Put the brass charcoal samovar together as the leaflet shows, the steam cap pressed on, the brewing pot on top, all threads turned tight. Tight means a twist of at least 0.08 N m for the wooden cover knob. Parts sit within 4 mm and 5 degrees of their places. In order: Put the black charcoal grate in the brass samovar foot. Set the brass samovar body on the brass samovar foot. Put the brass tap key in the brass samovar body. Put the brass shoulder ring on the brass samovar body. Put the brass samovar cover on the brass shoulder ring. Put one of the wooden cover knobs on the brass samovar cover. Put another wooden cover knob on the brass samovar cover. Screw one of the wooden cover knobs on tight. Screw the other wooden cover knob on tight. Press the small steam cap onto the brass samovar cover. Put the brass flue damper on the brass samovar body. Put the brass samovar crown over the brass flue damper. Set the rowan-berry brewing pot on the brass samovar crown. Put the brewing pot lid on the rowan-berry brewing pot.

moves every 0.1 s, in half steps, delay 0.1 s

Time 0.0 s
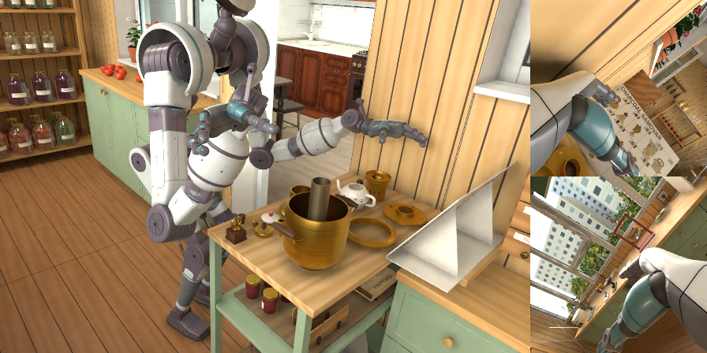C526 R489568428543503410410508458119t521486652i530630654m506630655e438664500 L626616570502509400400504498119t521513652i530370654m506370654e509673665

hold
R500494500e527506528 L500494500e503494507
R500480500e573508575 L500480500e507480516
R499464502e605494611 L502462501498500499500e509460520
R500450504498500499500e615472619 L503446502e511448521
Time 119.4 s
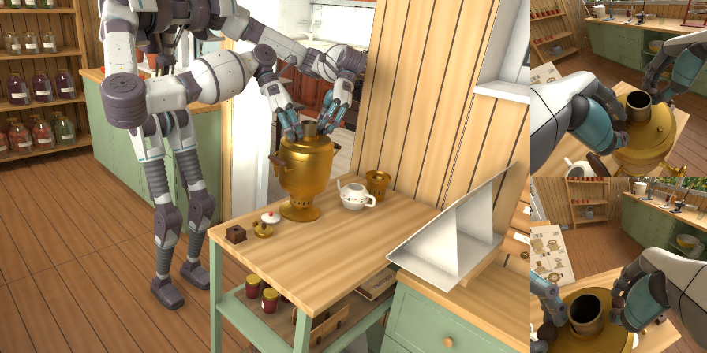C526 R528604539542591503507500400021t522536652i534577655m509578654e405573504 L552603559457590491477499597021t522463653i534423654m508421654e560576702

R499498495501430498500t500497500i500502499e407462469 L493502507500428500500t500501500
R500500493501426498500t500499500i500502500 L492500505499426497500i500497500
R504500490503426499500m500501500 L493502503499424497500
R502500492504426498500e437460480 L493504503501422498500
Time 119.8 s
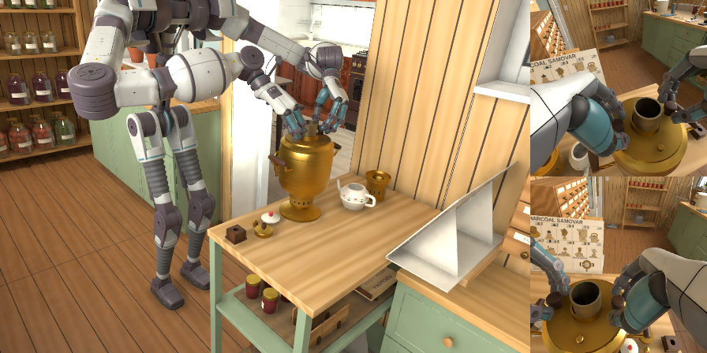C526 R527604539535591523554501416027t521534652i534580654m509581654e389565498 L551603559467590471432499573026t522465653i534420654m509418655e557579707

R504496493504426498500i500501500e455456482 L493502500501422498500
R504496493502426497500e473456486 L491500499501424498500
R505496491502430497500e494452487 L491500499501428498500t500501500
R507498493504440498500e508460491 L493500500501436498500i500499500
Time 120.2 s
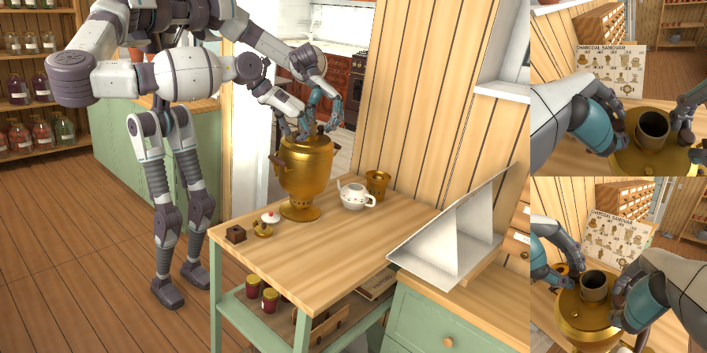C526 R527604539518591538589502454028t521534653i534582654m509582654e384555495 L551603559487590458404498527026t522465653i534419654m509418655e554588696

R506498494504454498500 L494502499502450497500
R504498498502474497500 L497500498504474498500t499501501
R500498500501492498500 L498502499503492499500
hold
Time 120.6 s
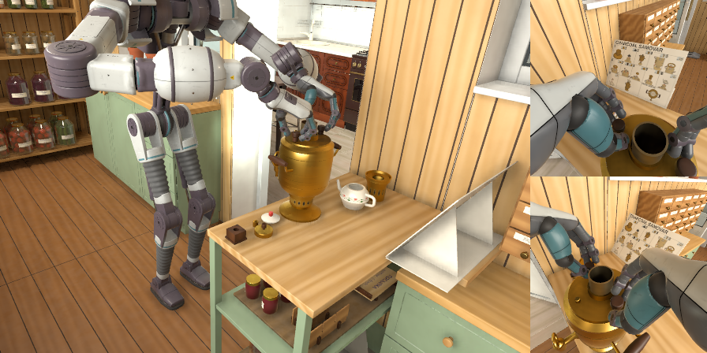C526 R528604538508590543598501480028t521534653i534582654m509582654e385553495 L551603559500590457400499498028t522466653i534418654m509418655e552592687

R501498503
hold
hold
R500502500 L501502498
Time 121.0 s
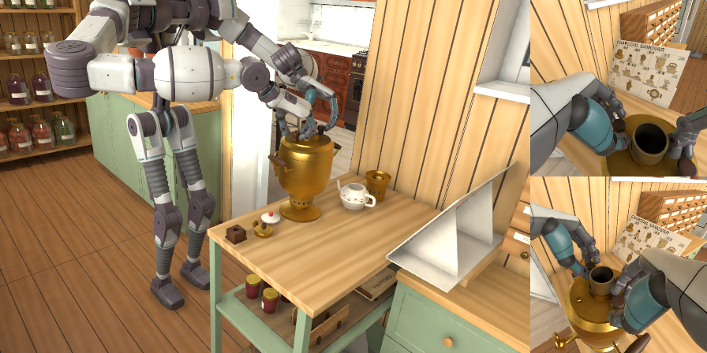C526 R528603538508590543598501480028t521534653i534582654m509582654e385553495 L551603559500590457400499498028t521466654i534418654m509418655e551592687

L500502500
hold
L500502500
hold
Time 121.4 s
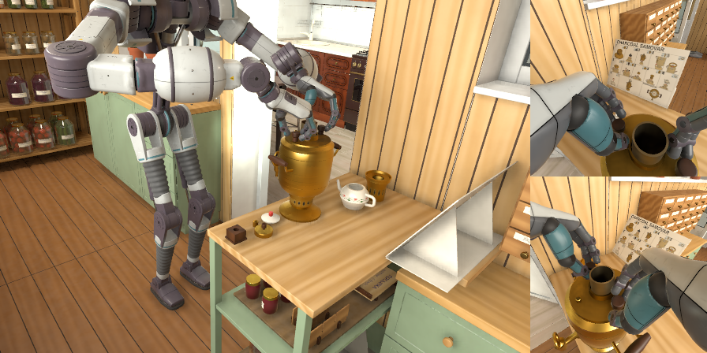C526 R528603538508590543598501480028t521534653i534582654m509582654e385553495 L551603559500590457400499498028t521466654i534418654m509418655e551592687

Lt500498499m501501500
R503502499500496500500t500503500i499496500m500496500 L501502498501496498500t500494500i499504500m501505500
R504500500499494502500 L503502499501494498500
R504500500499494502500i500496500m501496500 L502500497500494500500i500504500m500505500
R502500501500496500500t500503500i500496500m501496500 L501498498500496500500t500500499i500504500m500499500
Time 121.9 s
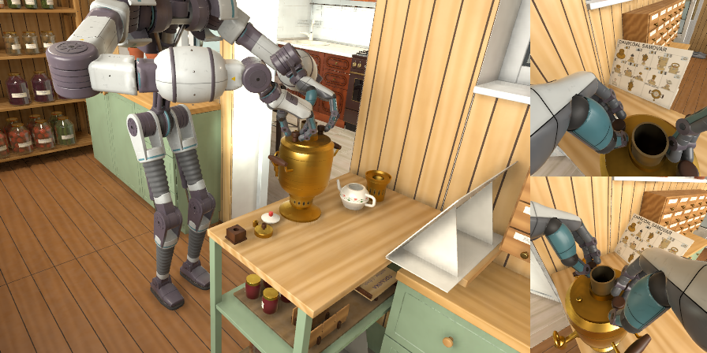C526 R528604539506590543599501483022t522536653i533578654m509578654e387553495 L551604559502590457400500495020t521462654i533421654m510422655e551593686

R497502501500508500500t500501500i500499500m500499500 L502500501500508500500t501490497i500503499m499505498
R496500500500524500500t501514497i499494498m499494498 L502500501500526500500t503478493i499508497m499510495
R496500502500540500500t502524492i498490496m499489495 L504500500500542500500t503473491i498510496m499513494
R495500504500550500500t503531488i498485494m499485493e486504501 L506498501500552500500t503471489i498512496m499514494e518464570
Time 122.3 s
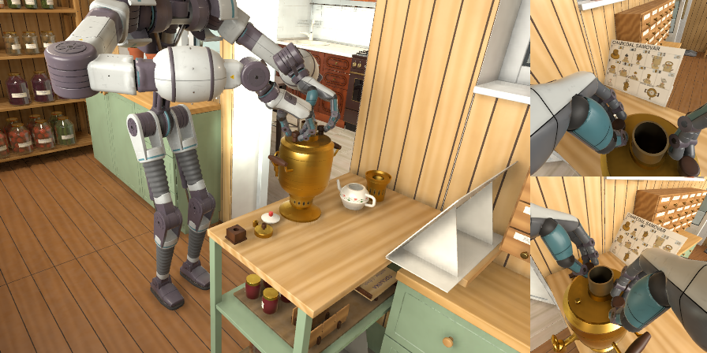C526 R528604538512590542595502468016t521539652i533575654m509577654e385553495 L551604559495591458401500511016t522459653i534423654m509423654e552591691

R495500504500552500500t504530488m499485493 L506498501500558500500t502473490
R497500505500554500500t504531488i498484494m499483492 L506500501499558502500
R497502505500554500500m499483493 L504502500499558502500t502474490m500513495
R498500503497554501500t504528489i497485495m499484493e526526507 L505500499499558502500t501476491i498511496m500512495
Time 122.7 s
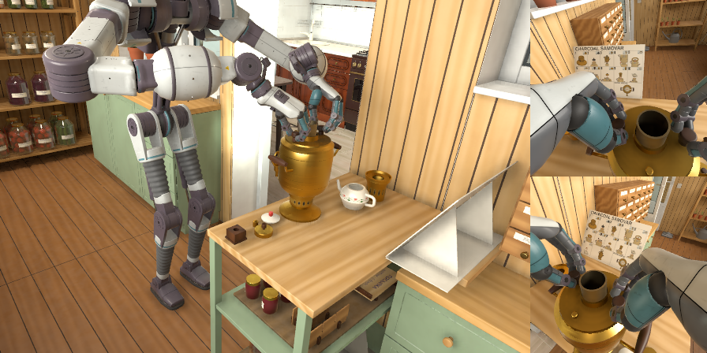C526 R528604539527590534576502435015t521541652i535575654m509576654e384558496 L551604559479591464413499549015t522458653i534423654m509423654e556583703

R500500504497554501500t503527490i497486495m499485494 L505500499498558503500
R500500504498554499500t503525491i497487496m500487494 L505500499498558503500e514464523
R500500507500554500500t503523492m500487495 L507500497497558501500t501477492i498510497
R499500506499554502500t503522493i497488496m500488495e563522515 L505500496499558502500
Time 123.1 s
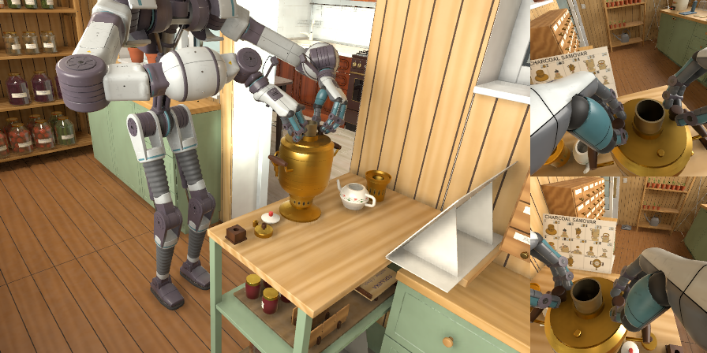C526 R528604539539590521545501411015t521540652i534575654m509576654e392564498 L552604559465591476441499580015t522459653i534423654m509423654e559576707

R500500507499552502500t503521493i498489496 L505500496498558503500
R501500505498552503500t502520493m499489495 L503500495498556503500
R501500505498548503500t502519494i498490497m500490496e574522524 L503500495499552502500
R501500505499542502500 L500500496499544502500
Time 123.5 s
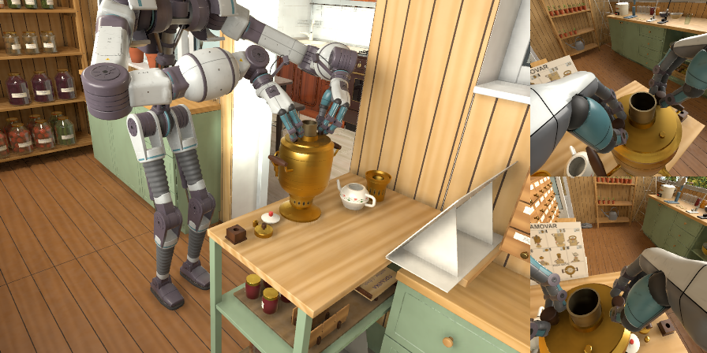C526 R527604539543590505510501401015t521540652i534575654m508576654e405569502 L552604559458590491476499597016t522459653i533423654m509423654e561574701

R501500505499528502500 L499498497499528502500t500478492m499511496
Rt503519494
hold
Rt503517495m499490496 L498500499500500500500t500479493i499509497
